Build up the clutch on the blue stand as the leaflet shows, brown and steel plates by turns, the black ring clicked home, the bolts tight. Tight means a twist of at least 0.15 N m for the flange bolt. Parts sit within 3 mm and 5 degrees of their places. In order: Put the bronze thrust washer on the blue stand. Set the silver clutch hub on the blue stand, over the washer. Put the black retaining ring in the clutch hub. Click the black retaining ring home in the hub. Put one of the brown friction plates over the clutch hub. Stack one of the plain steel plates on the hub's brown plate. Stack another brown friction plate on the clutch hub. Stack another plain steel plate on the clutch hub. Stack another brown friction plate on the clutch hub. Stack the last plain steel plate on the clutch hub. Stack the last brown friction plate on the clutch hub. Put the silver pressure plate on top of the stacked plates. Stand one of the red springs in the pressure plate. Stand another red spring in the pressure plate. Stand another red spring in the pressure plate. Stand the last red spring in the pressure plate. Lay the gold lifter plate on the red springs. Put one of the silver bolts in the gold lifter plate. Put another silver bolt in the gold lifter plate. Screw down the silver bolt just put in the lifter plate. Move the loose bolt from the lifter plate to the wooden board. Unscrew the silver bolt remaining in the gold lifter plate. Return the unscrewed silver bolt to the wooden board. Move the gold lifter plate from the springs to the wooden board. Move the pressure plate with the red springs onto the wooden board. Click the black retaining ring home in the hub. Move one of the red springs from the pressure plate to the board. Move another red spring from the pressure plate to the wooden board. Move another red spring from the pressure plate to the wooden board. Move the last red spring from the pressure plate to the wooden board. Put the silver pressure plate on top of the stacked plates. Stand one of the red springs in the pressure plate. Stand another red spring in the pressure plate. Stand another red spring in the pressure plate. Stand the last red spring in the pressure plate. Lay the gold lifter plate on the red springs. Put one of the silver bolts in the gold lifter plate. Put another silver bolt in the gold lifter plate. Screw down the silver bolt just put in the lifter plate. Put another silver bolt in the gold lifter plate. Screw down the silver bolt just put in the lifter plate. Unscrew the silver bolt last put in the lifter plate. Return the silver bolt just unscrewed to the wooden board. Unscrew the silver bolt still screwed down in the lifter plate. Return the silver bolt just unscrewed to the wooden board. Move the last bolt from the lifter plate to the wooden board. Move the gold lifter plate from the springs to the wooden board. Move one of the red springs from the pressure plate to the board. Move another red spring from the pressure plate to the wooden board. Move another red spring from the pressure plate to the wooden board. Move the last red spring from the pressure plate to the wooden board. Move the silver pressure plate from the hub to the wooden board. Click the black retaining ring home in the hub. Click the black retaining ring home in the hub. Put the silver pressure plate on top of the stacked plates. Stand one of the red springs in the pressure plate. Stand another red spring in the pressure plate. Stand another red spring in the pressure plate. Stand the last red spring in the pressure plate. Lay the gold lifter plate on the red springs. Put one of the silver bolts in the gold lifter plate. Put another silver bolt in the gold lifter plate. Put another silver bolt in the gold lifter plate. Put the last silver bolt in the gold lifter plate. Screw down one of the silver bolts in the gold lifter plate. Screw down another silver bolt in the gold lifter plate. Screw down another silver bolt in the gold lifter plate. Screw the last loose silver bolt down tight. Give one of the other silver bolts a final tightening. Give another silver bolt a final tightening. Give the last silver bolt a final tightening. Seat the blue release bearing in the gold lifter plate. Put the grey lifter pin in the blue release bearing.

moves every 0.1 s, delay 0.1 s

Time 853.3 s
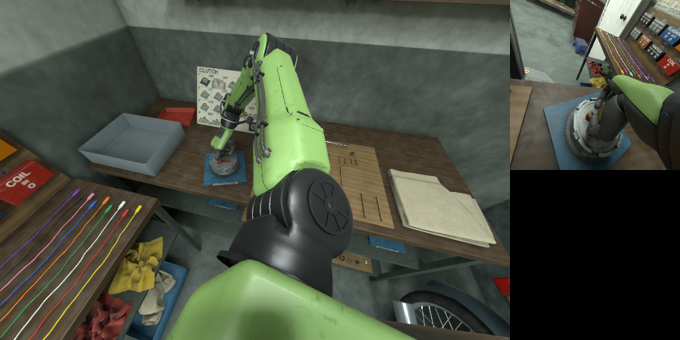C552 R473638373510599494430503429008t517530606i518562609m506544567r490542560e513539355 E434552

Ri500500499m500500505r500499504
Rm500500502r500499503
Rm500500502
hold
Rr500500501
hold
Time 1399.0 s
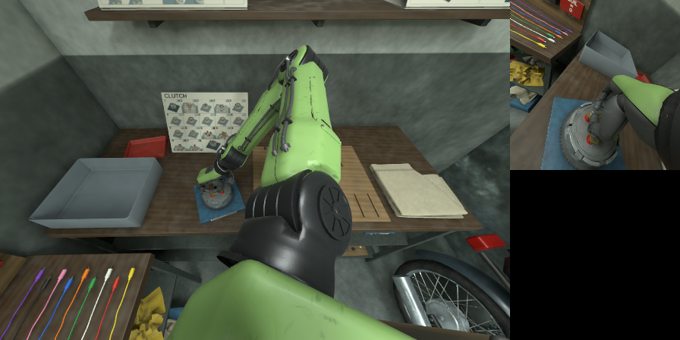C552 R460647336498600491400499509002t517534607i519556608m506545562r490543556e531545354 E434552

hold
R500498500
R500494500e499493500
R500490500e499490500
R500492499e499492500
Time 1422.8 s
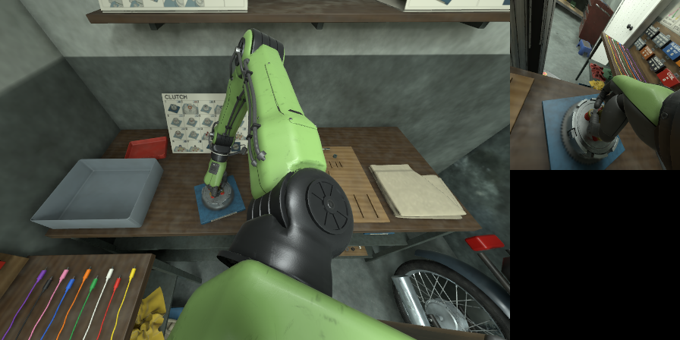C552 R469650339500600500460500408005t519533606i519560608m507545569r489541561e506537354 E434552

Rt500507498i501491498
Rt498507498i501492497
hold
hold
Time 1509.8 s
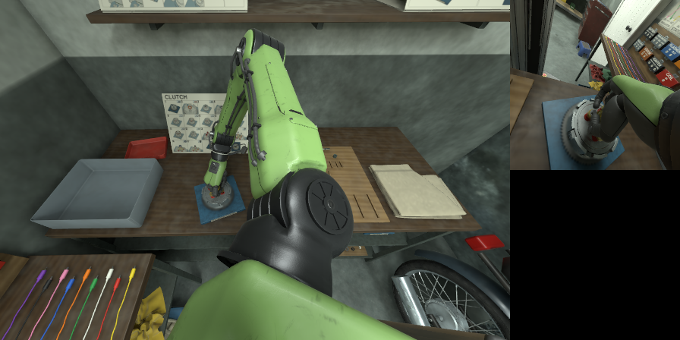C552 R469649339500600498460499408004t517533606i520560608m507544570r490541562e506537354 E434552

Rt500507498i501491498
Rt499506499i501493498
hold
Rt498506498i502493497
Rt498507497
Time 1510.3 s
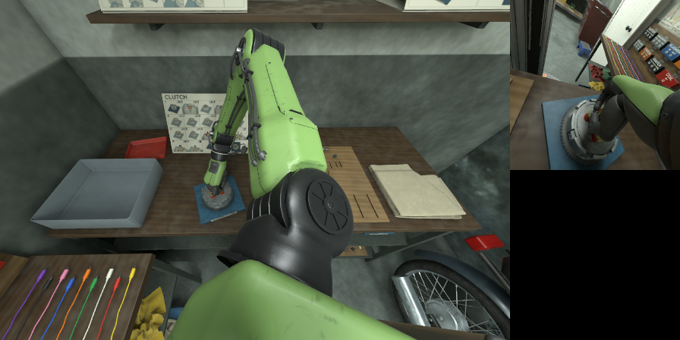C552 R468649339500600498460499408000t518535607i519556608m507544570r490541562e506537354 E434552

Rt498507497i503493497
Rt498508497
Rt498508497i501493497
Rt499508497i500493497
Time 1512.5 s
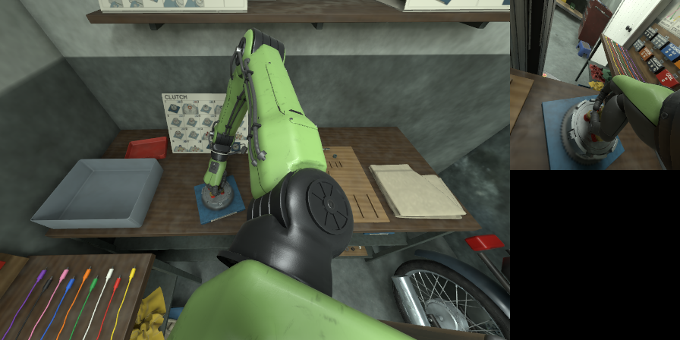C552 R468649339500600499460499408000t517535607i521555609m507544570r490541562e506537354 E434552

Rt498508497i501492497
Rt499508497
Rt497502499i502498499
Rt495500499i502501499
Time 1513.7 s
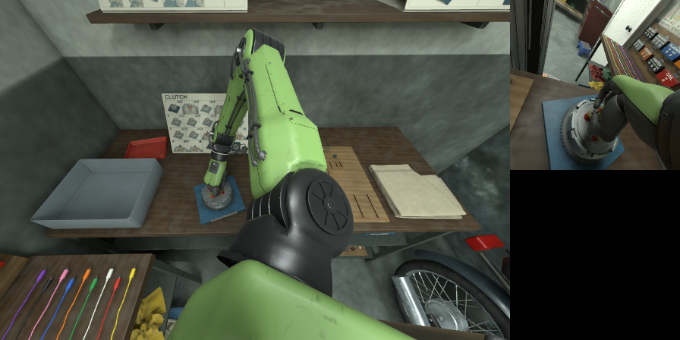C552 R469649339500600499460499408004t518533606i519560608m507544570r490541562e506537354 E434552

Rt500507498i501491498
Rt499506499
hold
Rt498507498i502494497
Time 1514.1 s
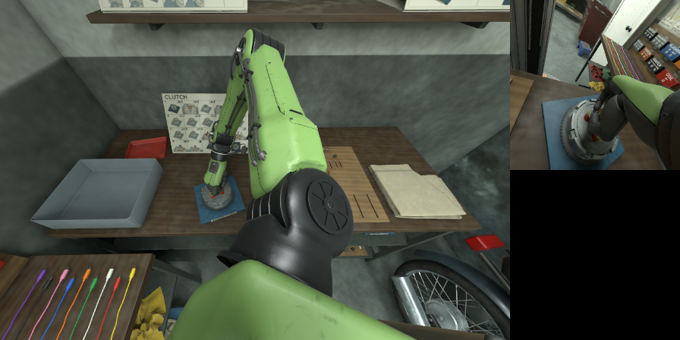C552 R468649339500600498460499408000t518534606i519556609m507544570r490541562e506537354 E434552

Rt498507497
Rt498508497i503493497
Rt498508497
Ri501493497
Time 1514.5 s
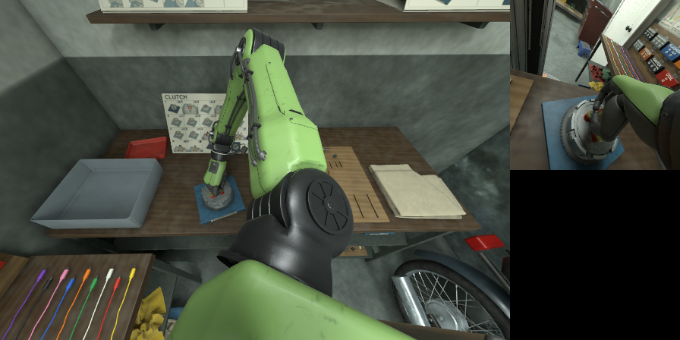C552 R468649339500600498460499408000t515535607i521555609m507544570r490541562e506537354 E434552

Rt500508497i500493497
Rt499508497
Rt496501499i502500500
Rt495499499i503503500
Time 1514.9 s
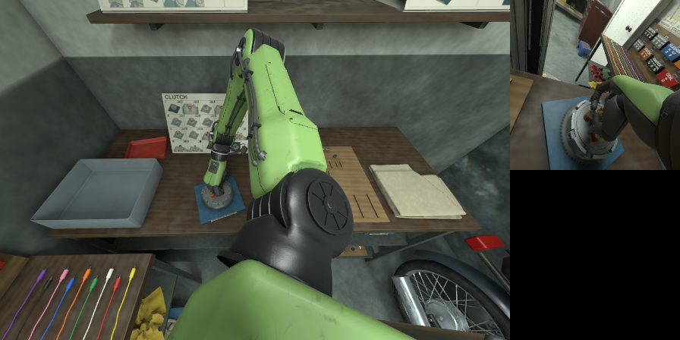C552 R468649339500600498460499408000t513537607i525553609m507544570r490541562e506537354 E434552

Rt497498499
Rt500497500i500504500
Rt505496500i495504500
Rt508496500i491504500
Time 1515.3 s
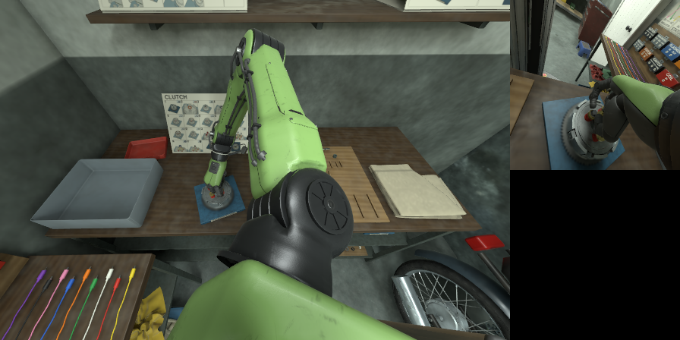C552 R469649339500600498460499408000t509536606i527556608m507544570r490541562e506537354 E434552

Rt508498500i492502500
Rt505501499i496498499
Rt502504499i500494498
Rt500507498i501491498
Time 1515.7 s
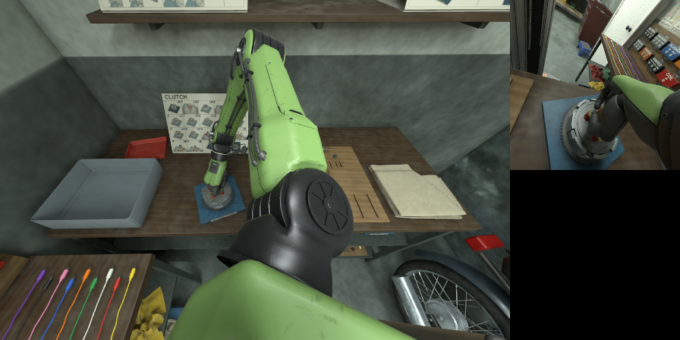C552 R469649339500600498460499408004t518533606i518559608m507544570r490541562e506537354 E434552

Ri501492498
Rt499506498
hold
Rt499506497
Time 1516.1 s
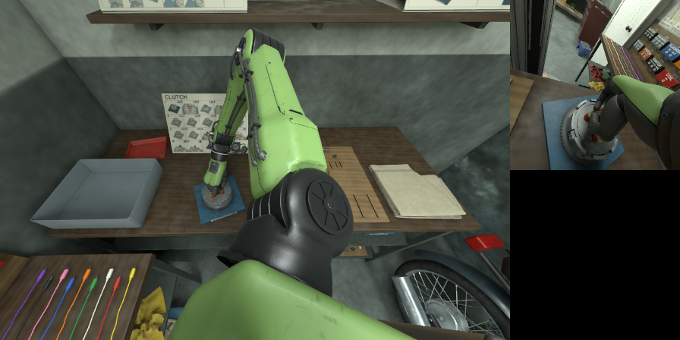C552 R468649339500600498460499408000t518535606i519556609m507544570r490541562e506537354 E434552

hold
Rt498507497i502493497
hold
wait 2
Rt499500500i501500500
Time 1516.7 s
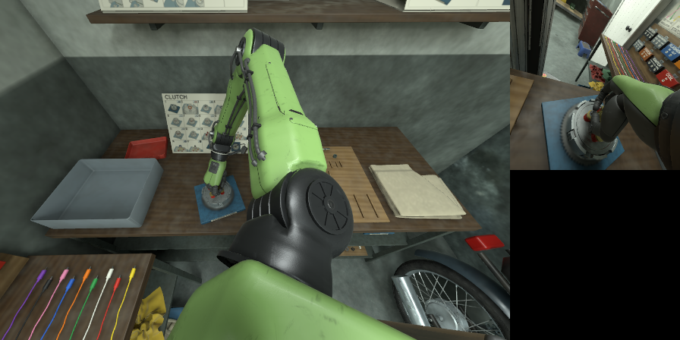C552 R468649339500600498460499408000t516535607i520555609m507544570r490541562e506537354 E434552

Rt498499499i502503500
Rt498498499i502504500
Rt500498500i501504500
Rt502498500i498503500
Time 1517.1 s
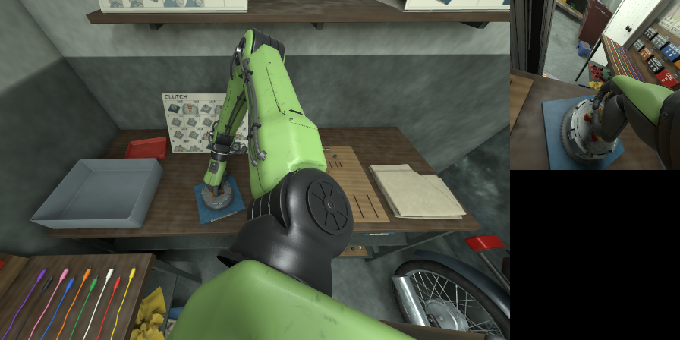C552 R469649339500600498460499408002t514534606i522558609m507544570r490541562e506537354 E434552

Rt504499500i497501500
Rt504499500i496501500
Rt503501500i498498500
Rt501504499i500495499
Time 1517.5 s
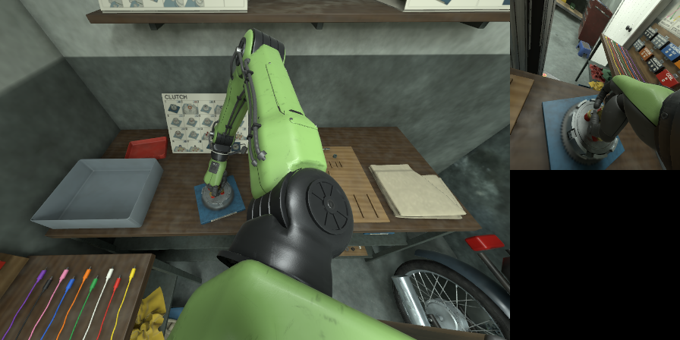C552 R469649339500600499460499408005t518532606i519560609m507544570r490541562e506537354 E434552

Rt500507498i501491497
Rt500507498i501491497
Rt499506499
Rt499506498
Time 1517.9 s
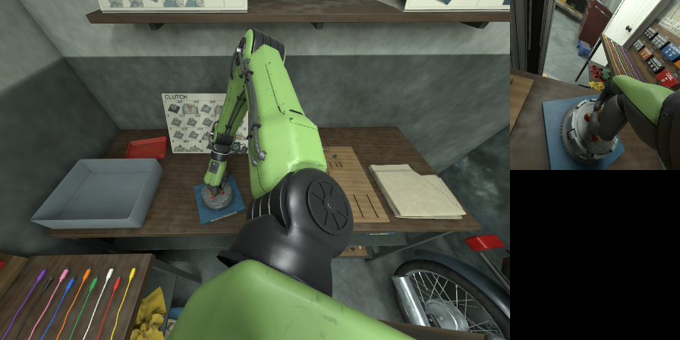C552 R469649339500600498460499408000t519535606i518556608m507544570r490541562e506537354 E434552

hold
hold
Rt499506497
hold
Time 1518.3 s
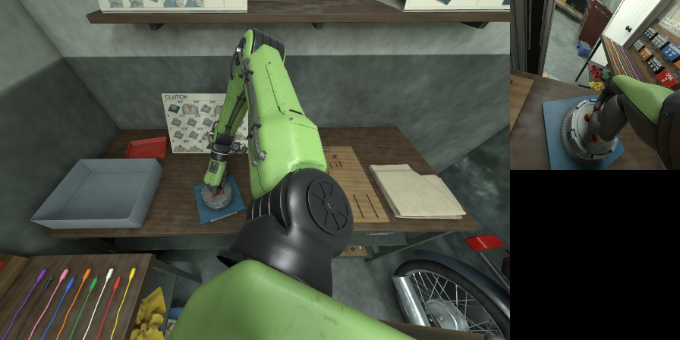C552 R468649339500600498460499408000t518535607i518556609m507544570r490541562e506537354 E434552

Ri502494497
hold
hold
Rt501499499i500502500
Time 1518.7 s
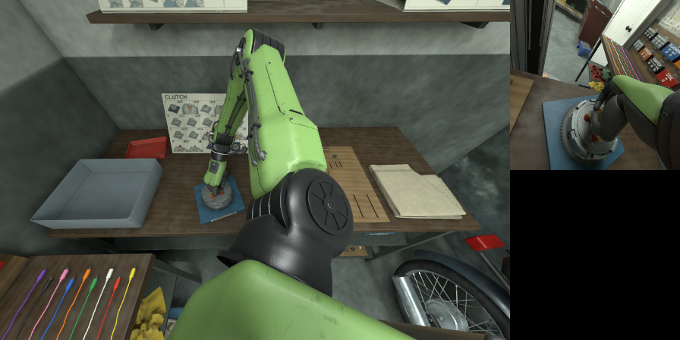C552 R468649339500600498460499408000t517535607i520555608m507544570r490541562e506537354 E434552

Rt501498499i500505500
Rt501497499
Ri499503500
Rt501499500
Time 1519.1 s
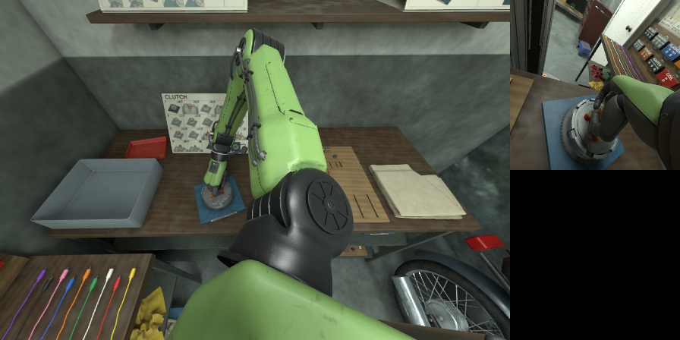C552 R469649339500600499460499408003t517534605i520559608m507544570r490541562e506537354 E434552

Ri498501500
Rt502500500i499500500
Rt501502500i500497500
Rt500505499i501493498
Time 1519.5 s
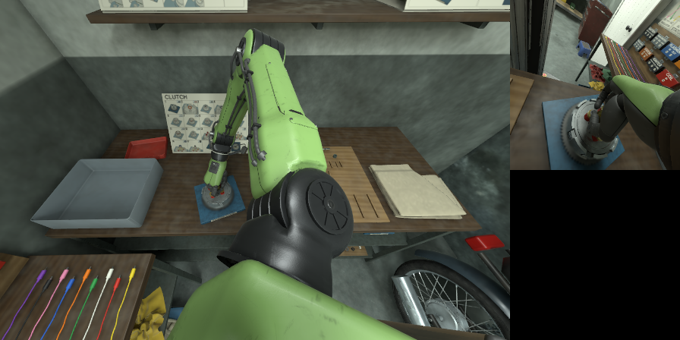C552 R469649339500600498460499408004t518533605i518560608m507544570r490541562e506537354 E434552

Rt500508499i501490498
Rt499506499
hold
Ri501494497
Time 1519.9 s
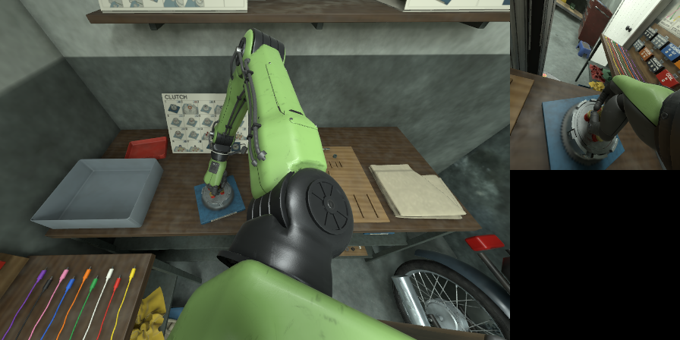C552 R468649339500600498460499408000t518535606i519555608m507544570r490541562e506537354 E434552

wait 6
Rt501505497i501496497
Rt500501498i500500499
Rt501498499i500504500
Rt500497499i500505500
Rt500497500
hold
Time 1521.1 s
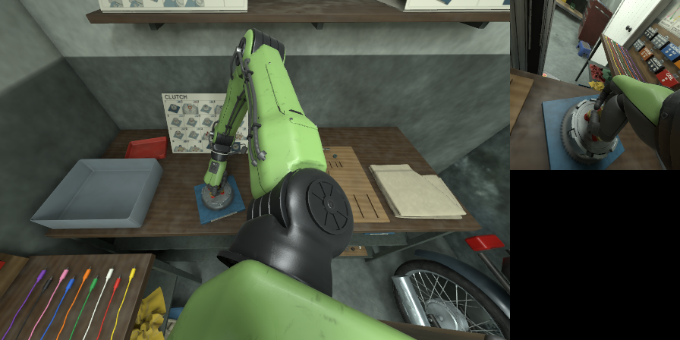C552 R469649339500600499460499408003t518533605i519559608m507544570r490541562e506537354 E434552

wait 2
Rm500500501r500500501
Rt499499501i499502500m499500504r500499503
Rr500499504
Rt499500501
R500499500500499500500m500500501
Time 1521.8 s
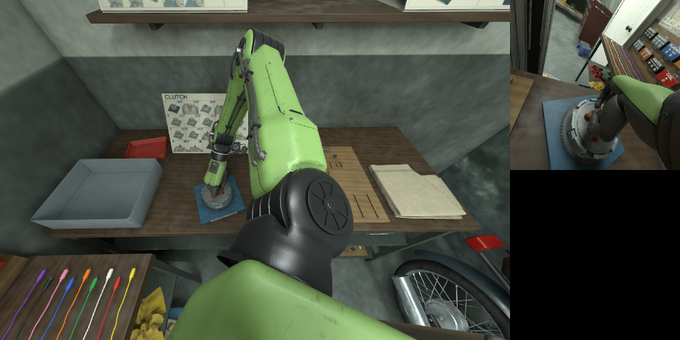C552 R469649339500600498460499408006t518532606i518562608m506544573r490540565e506537354 E434552

hold
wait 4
Rt500501500i500499500
Rt501505500i501495500
hold
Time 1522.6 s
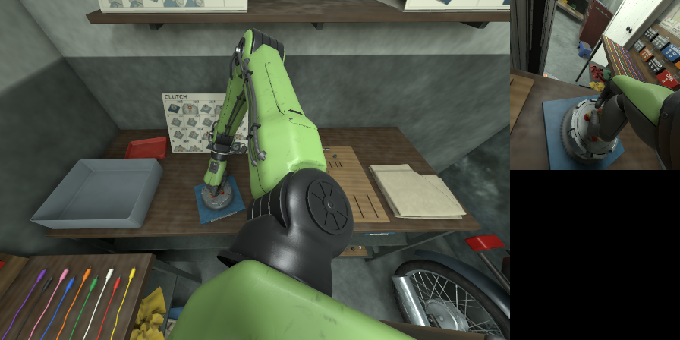C552 R469649339500600498461498408005t517532607i518562608m506544574r490540566e506537354 E434552

Rt500504500i501494500
Rt499500500i500494500
Rt499496499i500494499
Rt500498499i500498499
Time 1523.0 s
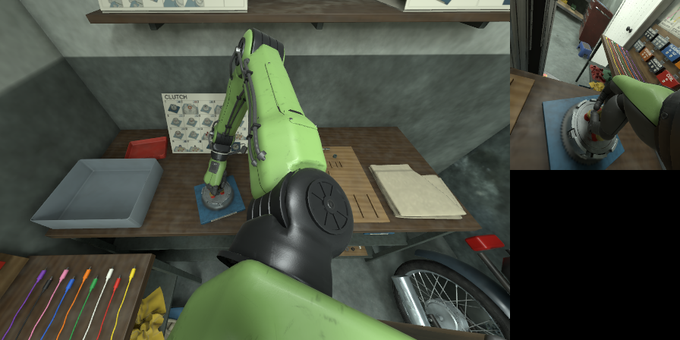C552 R469649339500600498461498408000t517535607i518556609m506544574r490540566e506537354 E434552

Rt501502498i501497497m500500498r500500498
Rm500500497r500500497
R501500501t501504498i501495497m500500497
Rm500500497r500500497
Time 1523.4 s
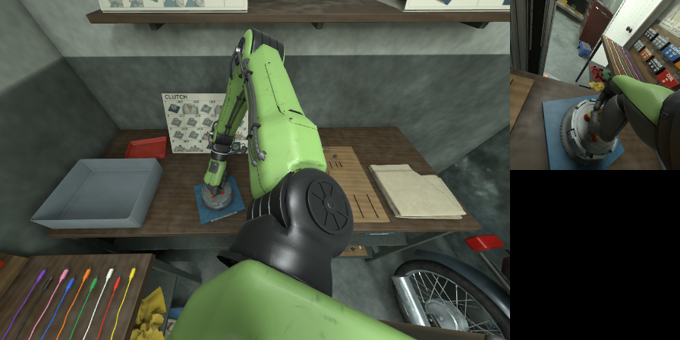C552 R469649339500600498461498408000t518535606i519556608m506544572r490540564e506537354 E434552

Rt500504499m500500497r500500497
Rm500500497
Rm500500497r500501497
Rm500500497
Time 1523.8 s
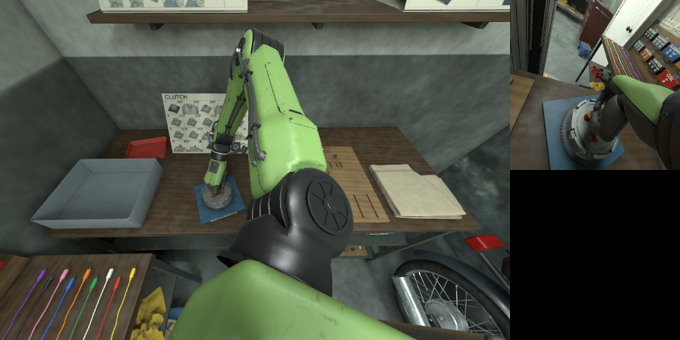C552 R469649339500600498461498408000t518535606i519555608m506544568r490540561e506537354 E434552

Rm500500497r500501497
hold
Rm500501497r500501498
hold
hold
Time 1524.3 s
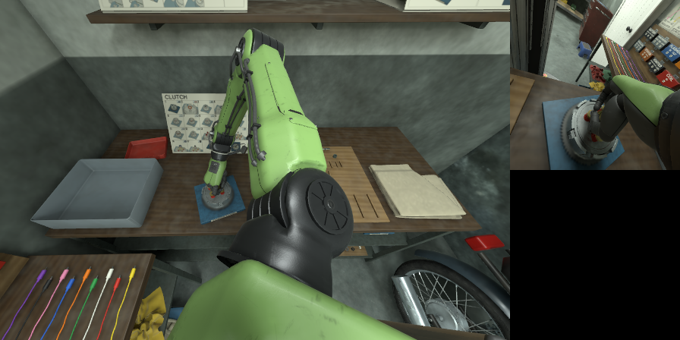C552 R469649339500600498461498408000t518535606i519555608m506544564r490542557e506537354 E434552

Rr500501499
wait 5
Ri501496498m500500501r500500501
Rt500500499i500503499m500500502
Rt500497500i500505500m500500503r500499502
Rr500499502
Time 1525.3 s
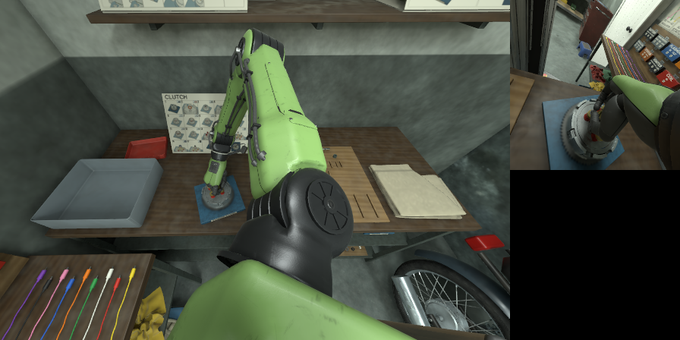C552 R469649339500600498461498408000t518536606i519557608m506545564r490543557e506537354 E434552

Rt501497501m500500502r500499503
Rt501499500i499501500m500500502
Rr500500502
Rt501502499i500498499m500500502
Rt500504499i501494499r500500501
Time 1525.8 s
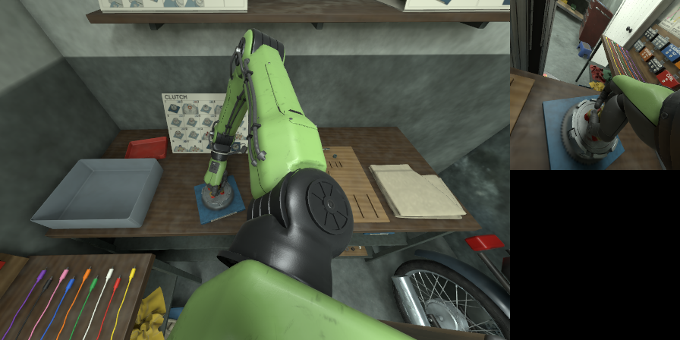C552 R469649339500600498461498408005t518533606i518561608m506545567r490542560e506537354 E434552

Rt500507498i501491498
Rt499507498i501491498r500500501
Rm500500501
Rt498506498
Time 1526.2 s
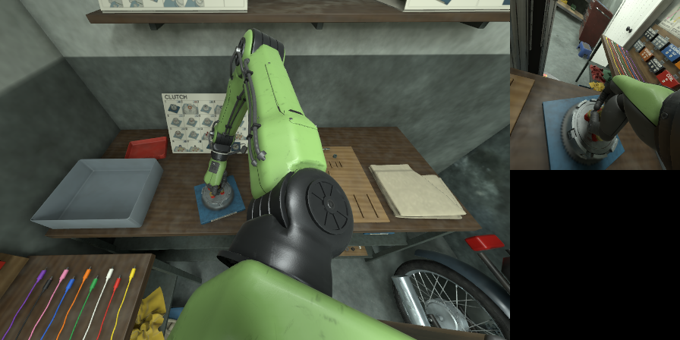C552 R469649339500600498461498408000t518535606i518556608m506545568r490542561e506537354 E434552

Ri502493497
Rt498507497
Rt498507497i503493497
Ri502493497
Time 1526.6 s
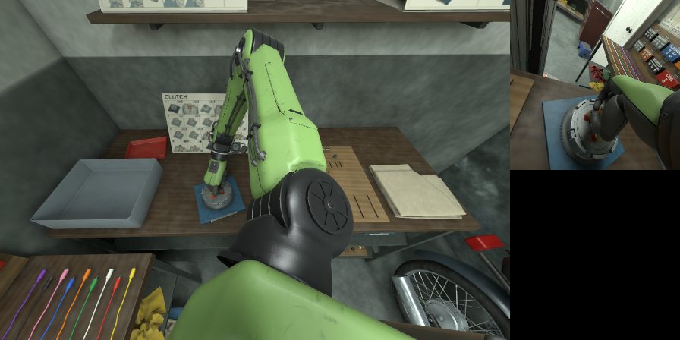C552 R469649339500600498461498408000t516536607i520556609m506545569r490542562e506537354 E434552

Rt498508497i502492497
hold
Rt496502499i501498499
Rt496500499i502501499
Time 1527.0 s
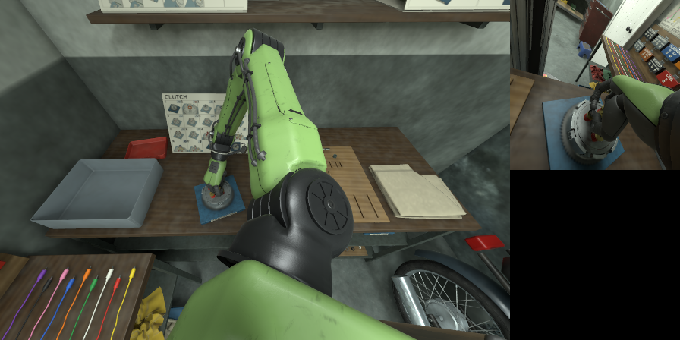C552 R469649339500600498461498408000t513537607i525554609m506545569r490542562e506537354 E434552

Rt495498499i502503499
Rt498497500i502503500r500500501
Rt503497500i498504500
Rt508497500i494504500
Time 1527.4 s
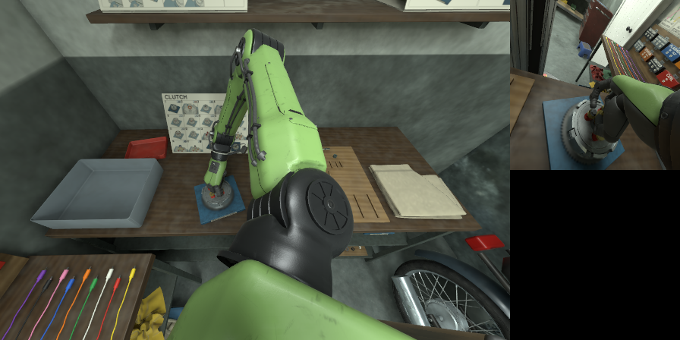C552 R469649339500600498461498408000t508535606i527556608m506545569r490542562e506537354 E434552

Rt509498500i491503500
Rt507499500i494501500
Rt503502499i497496499
Rt501506498i500492498
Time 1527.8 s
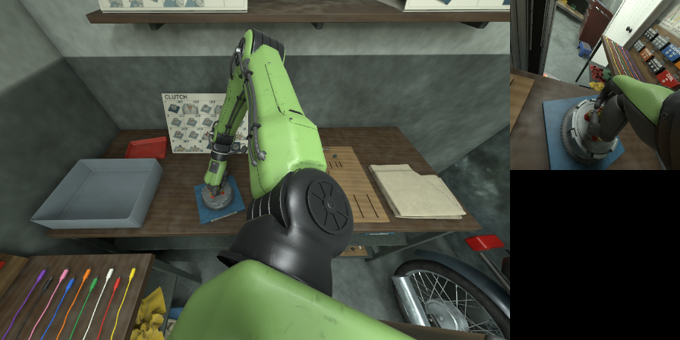C552 R469649339500600498461498408004t518533606i519560608m506545569r490542563e506537354 E434552

Rt500508498i501491498
Rt499506499
hold
Rt498507498i502493497
Rt498507497
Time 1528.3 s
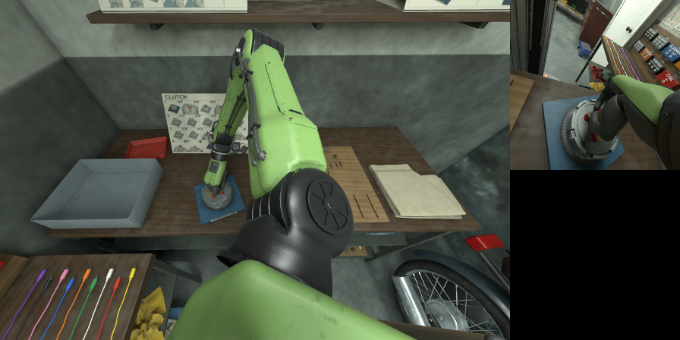C552 R469649339500600498461498408000t518535607i518556609m506545569r490542563e506537354 E434552

Ri503493497
Rt498508497i502492497
hold
Rt499509497
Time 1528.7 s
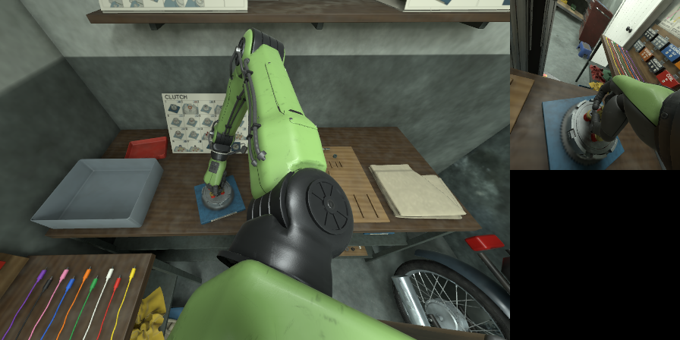C552 R469649339500600498461498408000t515536607i522556609m506545569r490542563e506537354 E434552

Ri499492496
Rt498501499i503499499
Rt496498499i504501499
Ri504502499
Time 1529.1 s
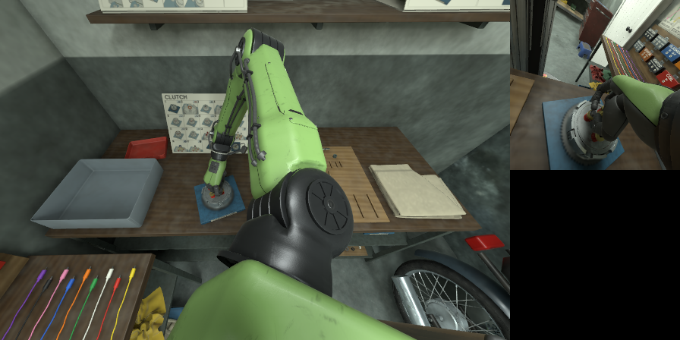C552 R468649339500600498461498408000t511537607i524554609m506545569r490542563e506537354 E434552

Rt500497500i500504500
Rt506497500i495505500
Rt509497500i491504500
Rt508498500
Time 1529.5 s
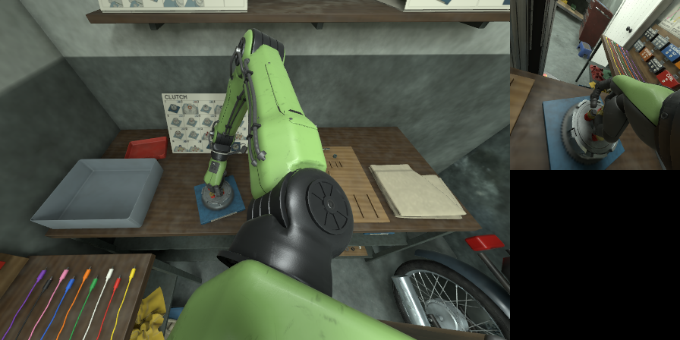C552 R469649339500600498461498408002t511535606i526558608m506545569r490542563e506537354 E434552

Rt505501499i496498499
Rt502504499i500493499
Rt501507498i501491498
Rt499507498i501492498
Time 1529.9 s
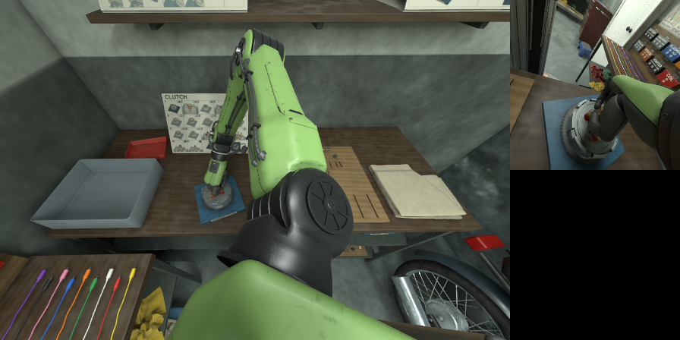C552 R469649339500600498461498408002t519534605i519558607m506545569r490542563e506537354 E434552

hold
Rt498506498
Rt498507498i502493497
Rt498507497i503492497
Rt498508497
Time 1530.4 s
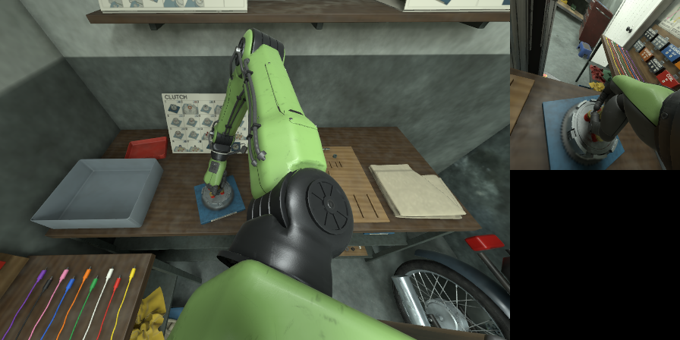C552 R469649339500600498461498408000t517536607i519556609m506545569r490542563e506537354 E434552

hold
Rt498508497i500492496
Rt499508497
Rt496502499i502498499
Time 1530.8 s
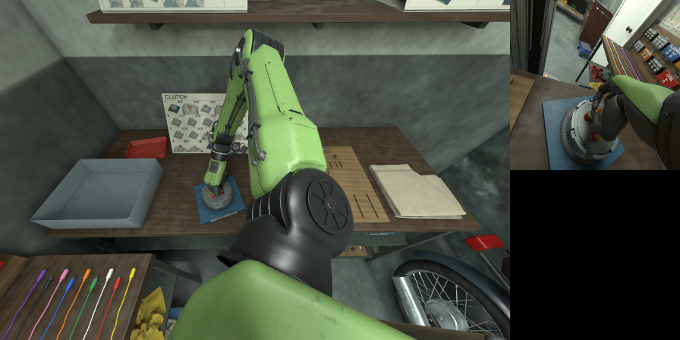C552 R469649339500600498461498408000t514536607i523555609m506545569r490542563e506537354 E434552

Rt496499499i504500499
Rt496498499i504502499
Rt499497500i501503500
Rt504497500i497505500
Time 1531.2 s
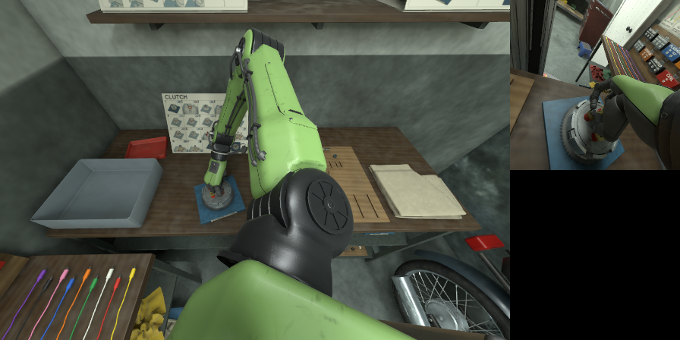C552 R469649339500600498461498408000t509537606i527555608m506545569r490542563e506537354 E434552

Rt508497500i493504500
Rt509497500i492503500
Rt506500500i494500500
Rt503503499i498495499
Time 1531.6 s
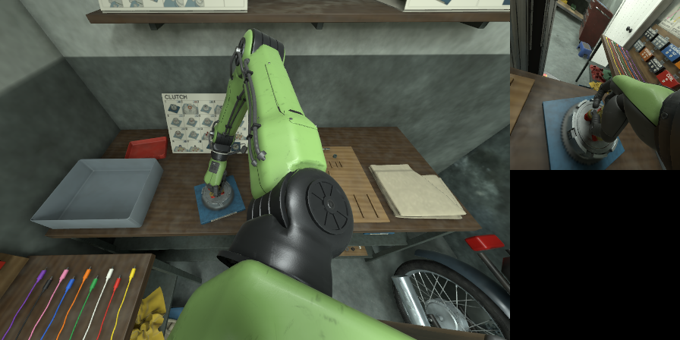C552 R469649339500600498461498408004t516533606i521560608m506545569r490542563e506537354 E434552

Rt501507498i501491498
Rt500508498i501491498
Rt499506498i501493497
Rt498506498i501493497
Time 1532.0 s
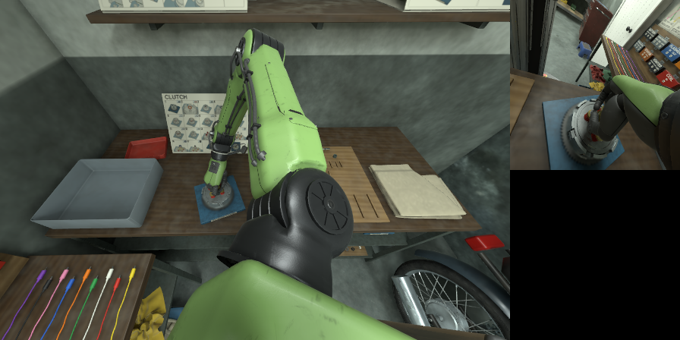C552 R469649339500600498461498408000t519535606i519557609m506545569r490542563e506537354 E434552

Rt498507497
Rt498507497i503493497
Rt498507497i503492497
Rt498508497
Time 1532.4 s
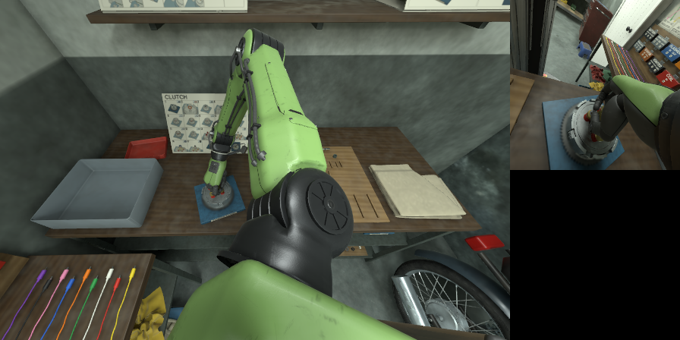C552 R469649339500600498461498408000t516536607i521556609m506545569r490542563e506537354 E434552

Rt498508497
Ri499492496
Rt499508497
Rt496500499i503499499
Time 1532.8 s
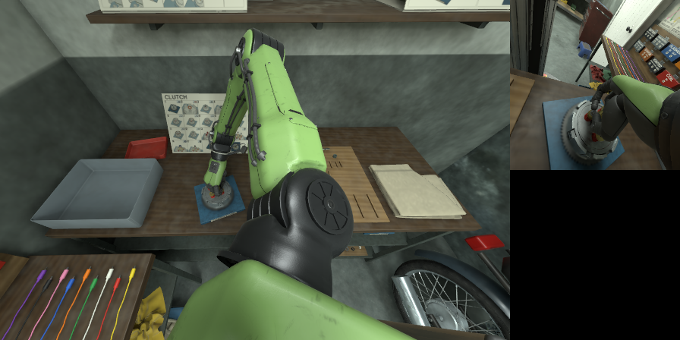C552 R469649339500600498461498408000t514537607i524555609m506545569r490542563e506537354 E434552

Rt494499499i504502499
Rt497498499
Rt501497500i499504500
Rt506497500i494504500
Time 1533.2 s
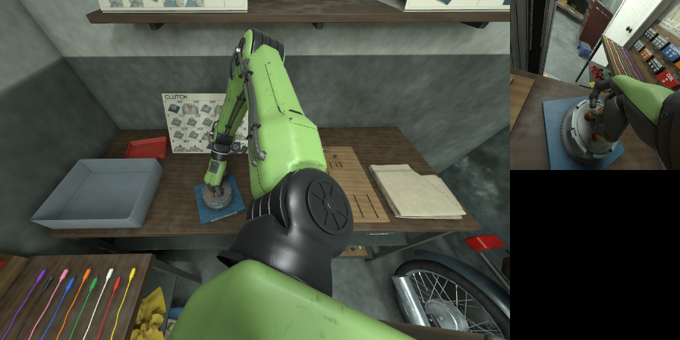C552 R469649339500600498461498408000t509536606i528556608m506545569r490542563e506537354 E434552

Rt509497500i491504500
Rt508499500i493501500
Rt505501499i497497499
Rt502505498i500493498
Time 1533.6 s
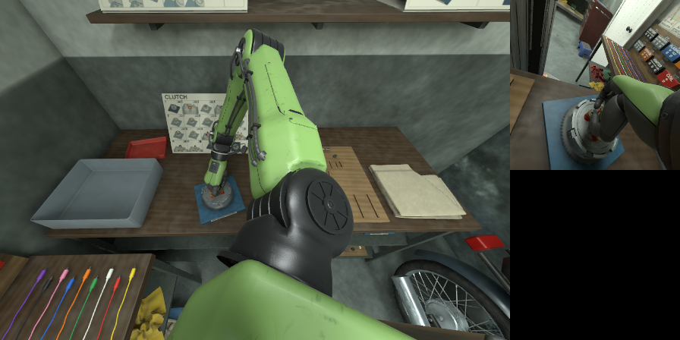C552 R469649339500600498461498408004t518533606i519560608m506545569r490542563e506537354 E434552

Rt500507498i501491498
Rt498506499i501492498
hold
Rt498507498m500500501
